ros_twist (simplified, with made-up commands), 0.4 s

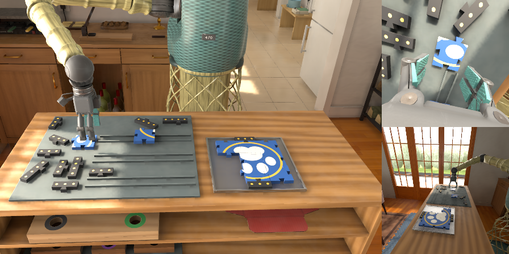R 688 -414 70, 0 1 -100, -100 -8 0, 82. Base. Camera 1680 -42 725, -85 -1 -53, -3 100 2

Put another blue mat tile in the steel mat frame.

twist: {linear: {x: 0.001, y: -0.057, z: -0.043}, angular: {x: 0.00, y: -0.01, z: 0.02}}
gripper: {position: 0.082}
cmd_vel: {linear: {x: 0.000, y: 0.000}, angular: {z: 0.000}}
